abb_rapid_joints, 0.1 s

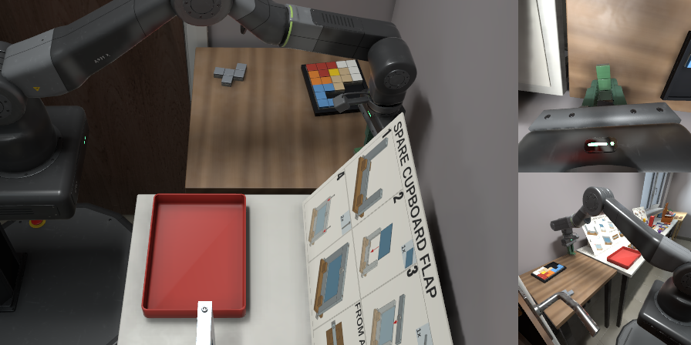R joints -4 70 35 0 75 -10, 788 -19 40, 0 0 -100, -23 97 0, 23. Torso joints 412. Base. Camera 503 -879 1033, 4 63 -78, 100 -3 2
MoveAbsJ [-3.6,70.2,34.6,0.2,75.1,-10.0], vmax, fine, tool0;
g_MoveTo 22.7;
Set_torso [411.9];
Set_base [0.0,0.0,0.0];

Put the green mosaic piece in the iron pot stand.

MoveAbsJ [-5.4,69.1,33.7,0.2,77.1,3.8], vmax, fine, tool0;
g_MoveTo 0.0;
Set_base [-0.1,0.0,0.0];
